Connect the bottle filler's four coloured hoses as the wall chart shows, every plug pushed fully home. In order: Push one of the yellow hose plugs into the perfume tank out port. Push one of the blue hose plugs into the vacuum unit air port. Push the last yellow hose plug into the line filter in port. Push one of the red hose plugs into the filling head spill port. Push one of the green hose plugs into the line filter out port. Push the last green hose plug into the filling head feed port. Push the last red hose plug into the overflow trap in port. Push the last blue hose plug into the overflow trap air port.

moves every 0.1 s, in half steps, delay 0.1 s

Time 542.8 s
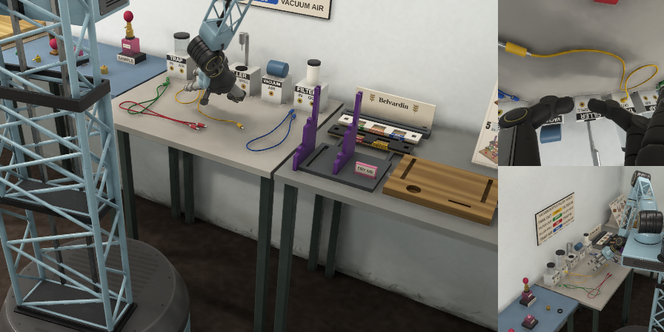C531 R486687675518573566410485541020t500477658i530625657m500521660r470625657e508530600

R606492486500498494500
R606494486498498496500
R606498484492498498500e492480472
R604500486486498504500
R594502488476498510500
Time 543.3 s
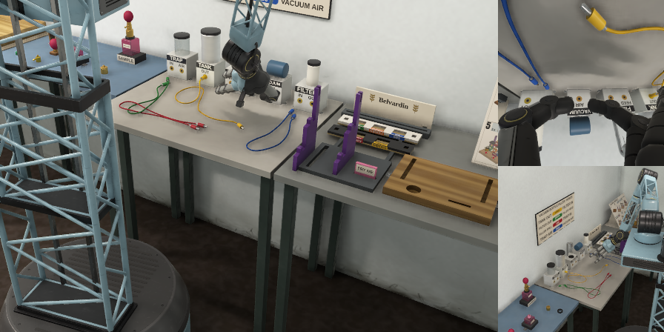C531 R513685671519574565409489539020t500477658i530625657m500521660r470625657e506525589

R584504490470496514500
R576506492464496514500
R572510488462496514500
R560512492466498514500
R542518494476498510500
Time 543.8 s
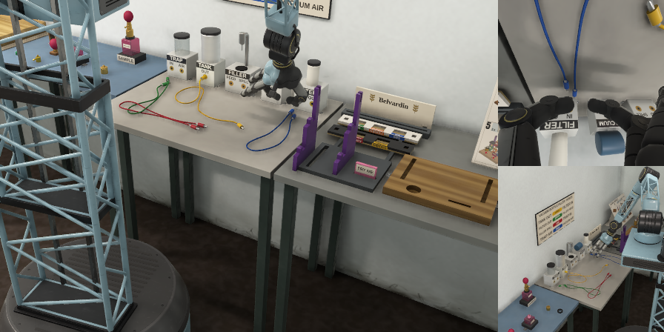C531 R533687668508590543409489539020t500477658i530625657m500521660r470625657e505523587

R524518496486500506500
R510512498
hold
R498500500
hold
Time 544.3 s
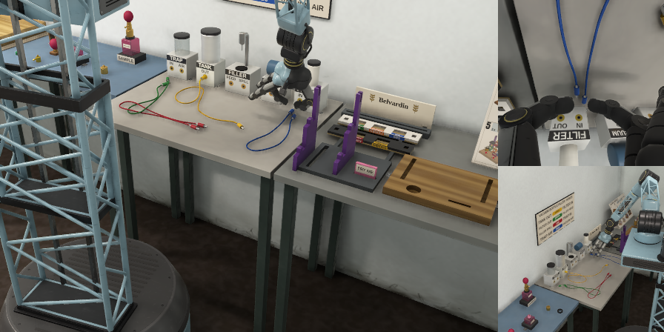C531 R537690667504594535409489540020t500477658i530625657m500521660r470625657e506529586

hold
R490508502502498502500
R478520504502496504500
R472536504504492508500
R476546506504490508500
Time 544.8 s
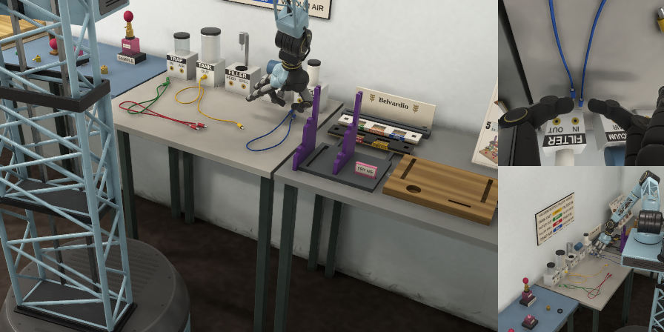C531 R535693668502593536408487538020t500477658i530625657m500521660r470625657e506531585

R484548502504494508500
R494538502
R498526502
R500516500
R498508494
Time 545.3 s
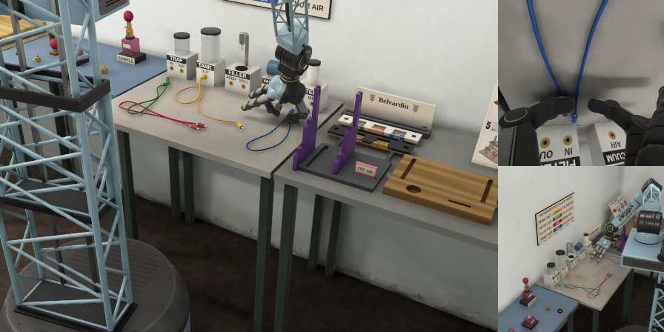C531 R532702669496593538408482534020t500477658i530625657m500521660r470625657e507545579

R494502488
R490500478502502500500
R488500468
R484500458502504498500
R480500454502504498500
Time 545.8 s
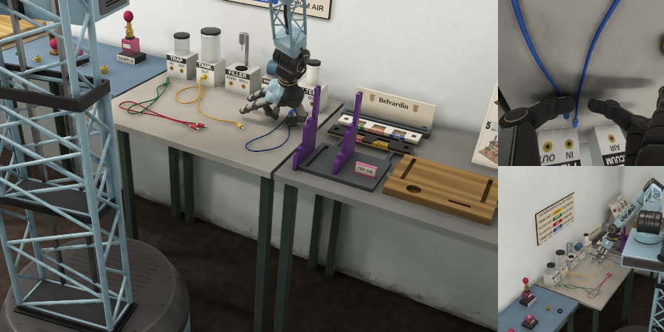C531 R530703664497592539408482535020t500478657i530625657m500521660r470625657e506545576

R478500450502504500500t500500501
R478502448502504500500
R482500452502504500500
R482500460502504500500t500499501
R486500470
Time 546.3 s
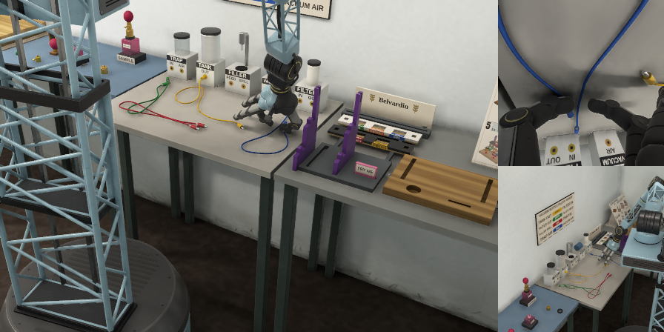C531 R525703652500592540409483538019t500478658i530625657m500521660r470625657e504540569

R492500480
R496502492t500499500
hold
hold
R500500500
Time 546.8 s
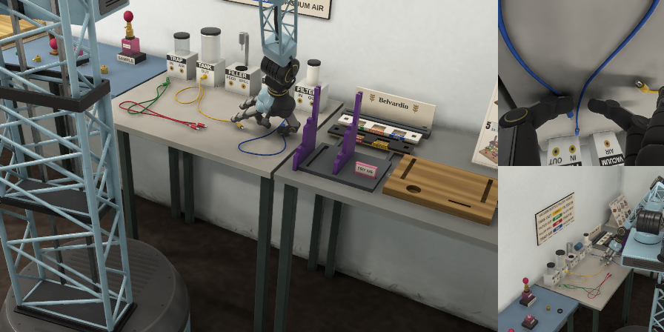C531 R524703648500591541409483539020t500477658i530625657m500521660r470625657e503540565

hold
R500496500
R500486502
R504474508
R508460522
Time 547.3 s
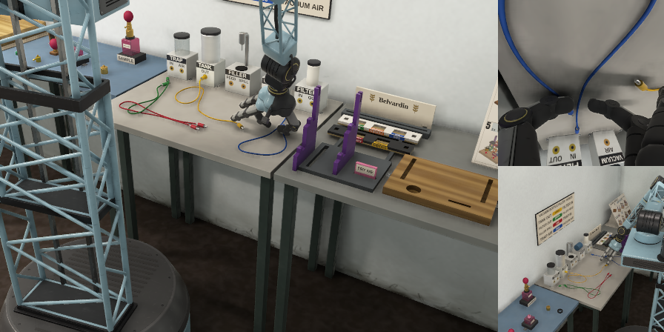C531 R524701648500591540410483539020t500477658i530625657m500521660r470625657e502539565

R514454540500502498500
R522458562498504496500
R528468578494506496500
R534476586494506496500
R536484582494506496500
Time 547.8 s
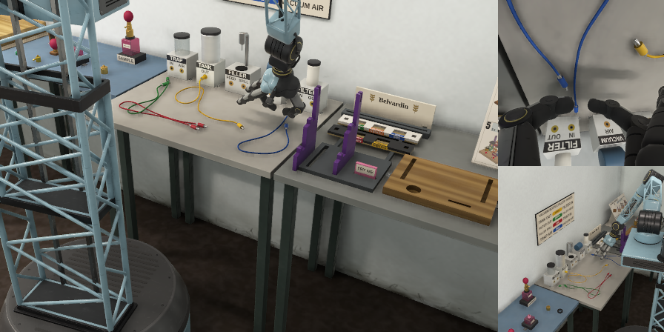C531 R529692662503592539410485542020t500477658i530625657m500521660r470625657e504528579

R532492572494504496500
R528494560496504496500
R520498546
R514498528498502498500
R508500514
